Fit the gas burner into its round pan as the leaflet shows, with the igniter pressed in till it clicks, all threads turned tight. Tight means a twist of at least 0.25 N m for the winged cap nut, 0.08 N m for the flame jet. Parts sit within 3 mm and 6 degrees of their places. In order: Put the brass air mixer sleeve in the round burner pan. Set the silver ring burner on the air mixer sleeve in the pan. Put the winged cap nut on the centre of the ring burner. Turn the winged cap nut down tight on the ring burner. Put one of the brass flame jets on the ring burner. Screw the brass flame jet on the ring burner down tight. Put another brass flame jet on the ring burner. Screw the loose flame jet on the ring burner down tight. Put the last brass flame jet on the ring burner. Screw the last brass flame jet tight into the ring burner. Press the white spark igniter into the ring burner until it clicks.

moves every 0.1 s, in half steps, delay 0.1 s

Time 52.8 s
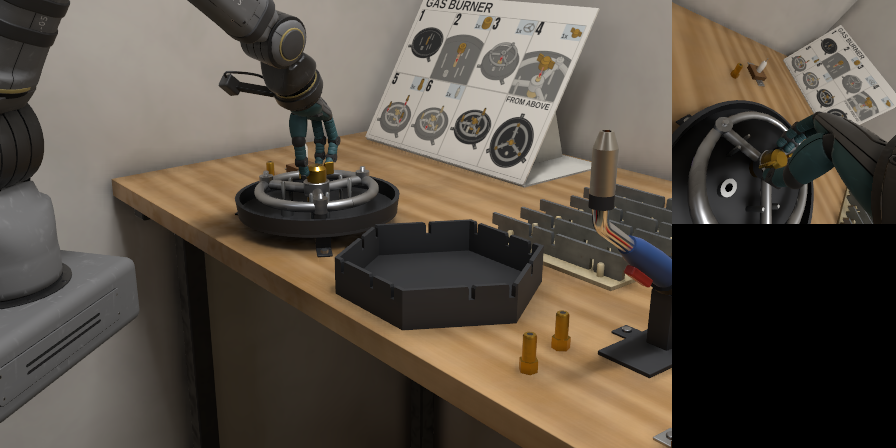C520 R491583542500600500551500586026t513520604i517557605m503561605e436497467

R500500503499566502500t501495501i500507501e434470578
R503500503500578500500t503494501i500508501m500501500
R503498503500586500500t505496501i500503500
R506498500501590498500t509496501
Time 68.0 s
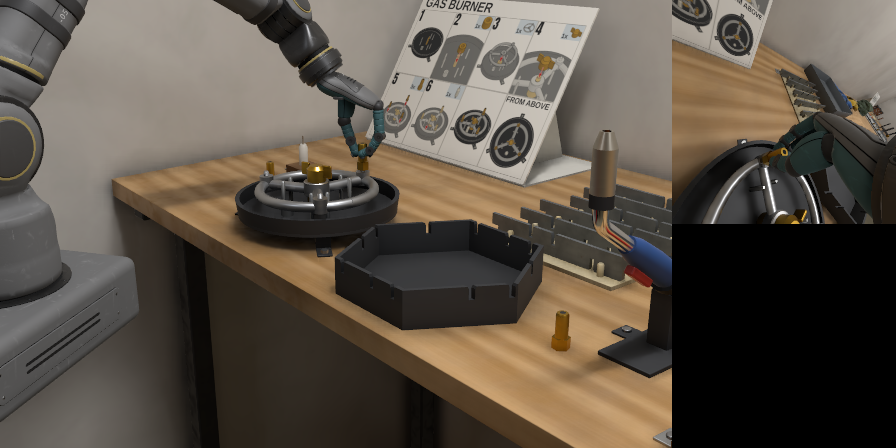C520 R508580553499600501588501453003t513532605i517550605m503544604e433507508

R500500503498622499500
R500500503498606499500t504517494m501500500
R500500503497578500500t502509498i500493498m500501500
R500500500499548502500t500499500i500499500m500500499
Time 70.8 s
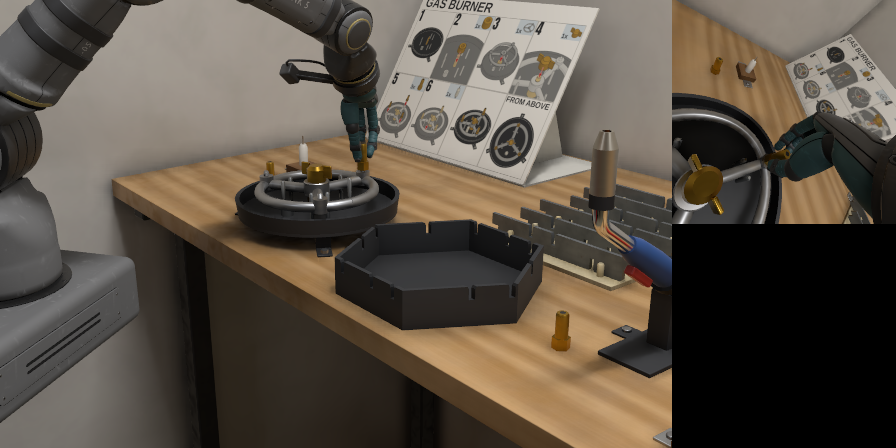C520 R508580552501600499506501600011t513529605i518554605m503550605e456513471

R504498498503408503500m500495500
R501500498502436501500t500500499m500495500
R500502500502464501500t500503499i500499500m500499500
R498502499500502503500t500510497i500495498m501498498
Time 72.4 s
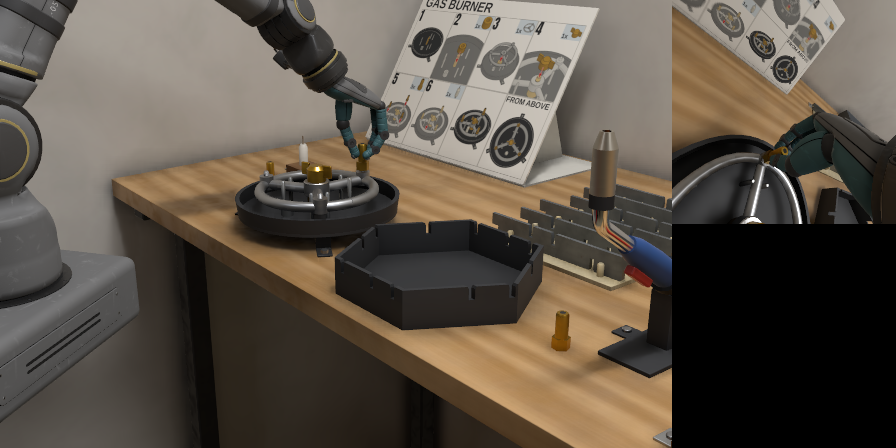C520 R508580552498600501600502497004t514533604i517552605m504546605e431500498

R503498503497628497500
R503498503498628499500
R503498503498628499500t501514494i500490497m500496498
R503498503498618499500
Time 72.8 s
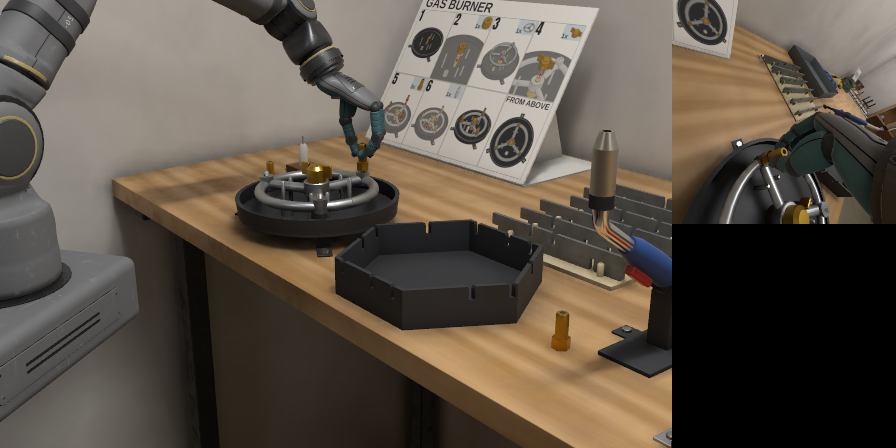C520 R508580553499600501576501435004t514532604i517551605m504545605e434512513

R502498501498602499500
R503500500498576499500t501508498i499496499m500498499
R501500498499548502500t500500501i499500500m500499500
R501500498499524502500t500499500i499501500m500501500
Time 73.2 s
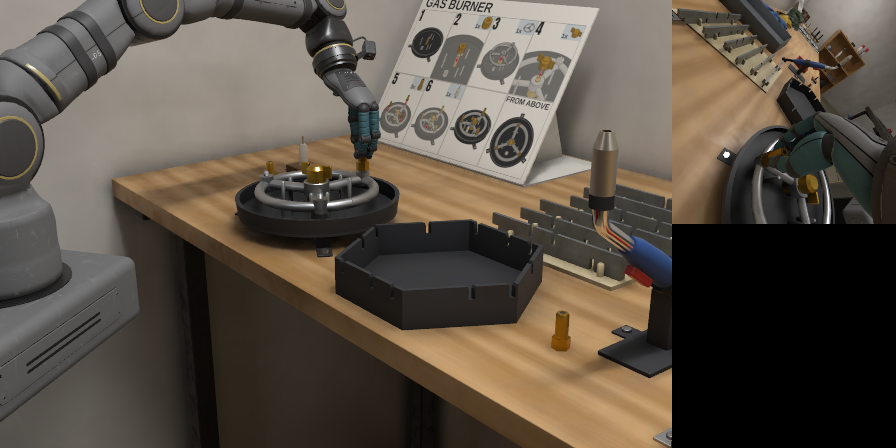C520 R508580553500600500535500406006t513531605i518552605m503546605e442528520

Rt501499500i500502500m500501500
R500500500t501499499i500503499m501502499
Rt501498500i500503500m501503500
Rt500497500i500502500m500504500
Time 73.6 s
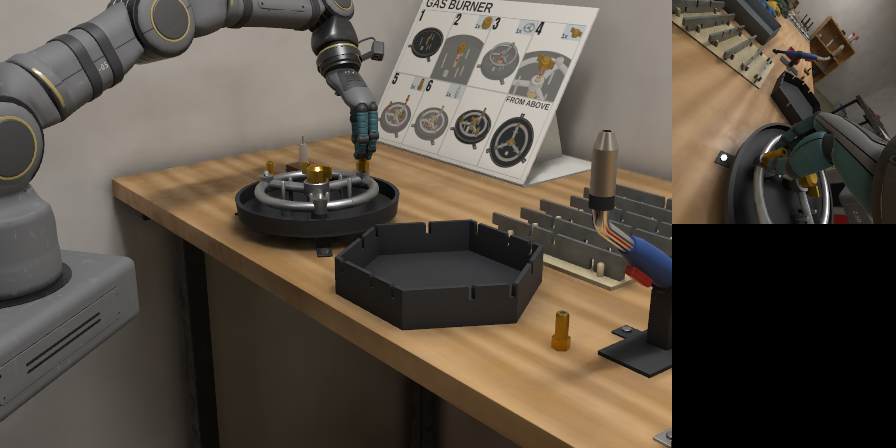C520 R508580553500600500531500405011t514528605i517555605m504549605e444531520

Rt500498500i500499500m500503500
R500500500500488500500t500497500i500498500m500503500
R500500500500468500500i500497500
R498498499500440500500t499499500i500499501
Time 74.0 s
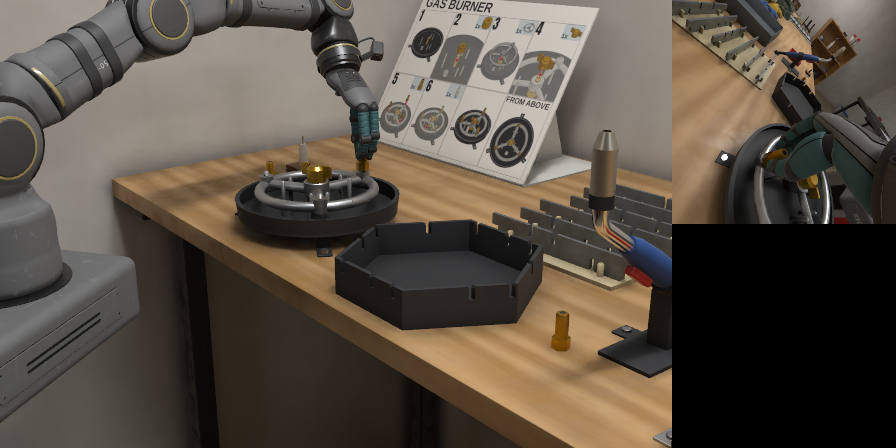C520 R508580553500600500541500409015t513525605i517553605m504552605e442528520

R498498499500410500500m499501501e450392454
R497498497500388500500m499501500
R497498497500376500500
R497500497500374500500
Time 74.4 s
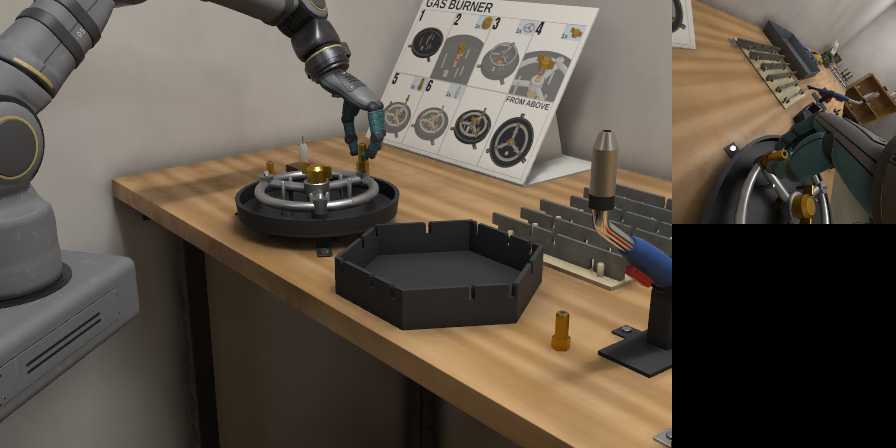C520 R508580553500600500583500445016t513525605i517553606m503553605e434510511

R497500497500374500500
R498502499502374501500
R498502499502374501500
R501502498502376501500
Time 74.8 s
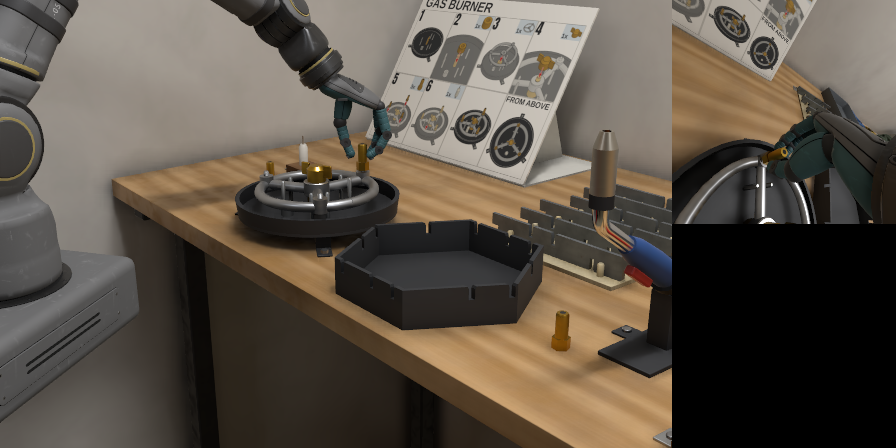C520 R508581552499600499598501518016t513525605i517554606m503553605e431500497

R504500498501380498500
R504500498503382500500
R504498501503380500500i501499499e603548388
R504494501504378501500t500506499i500498499m500496500
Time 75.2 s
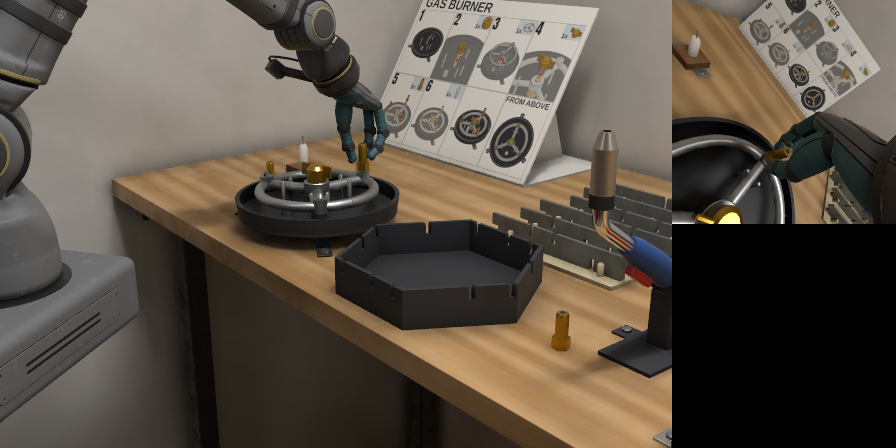C520 R508582552500600497562502579016t513525605i518554606m503553605e443502481

R507490501506374502500t500506500i500499500
R507490498506380502500i500501500m500495500
R507494498505396504500t500504500m500495500
R504498498503420503500t500500499m500495500
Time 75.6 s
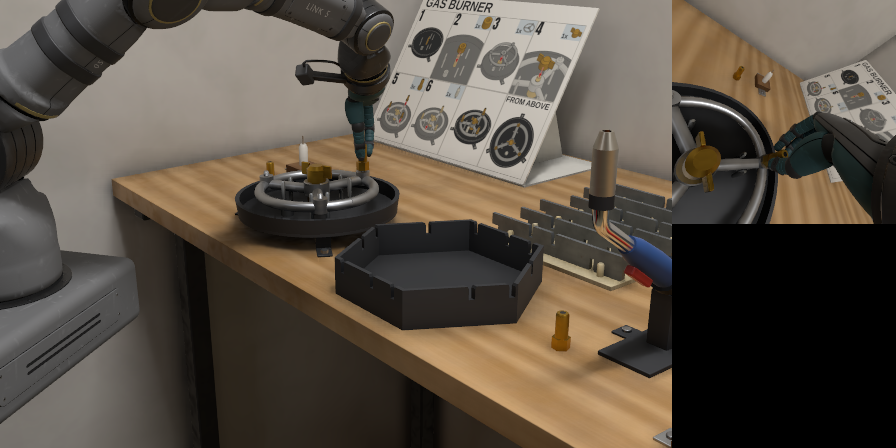C520 R509580552501600500489501599008t513530605i518553605m503548605e460517471

R500502500500448503500m500495500
R500502500500480503500t500501499i500501500
R498500499499516502500t500507499i500498500m501499499
R500500497500550500500t500510498i500496499m501499498
